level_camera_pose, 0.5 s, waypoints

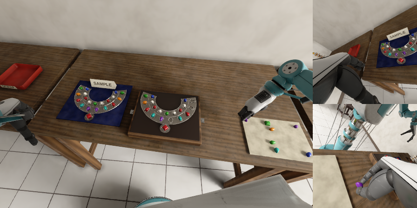R 369 533 330, -1 100 0, -91 -1 -41, 3, tips 15 32 124, 16 58 126, 7 43 72. L -372 395 218, -1 100 1, 53 2 -85, 96, tips 15 12 123, 21 -106 124, 4 -106 125. Base. Head -12 53. Camera 594, 0 80 60, 100 0 0
R592633332499600500409499459003t500500500i500500500m500500500 L407599305499600501553502415096t500500500i500500500m500500500 B500500500 E500500

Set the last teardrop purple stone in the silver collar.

R544628338498600500402498478000t500503500i500497499
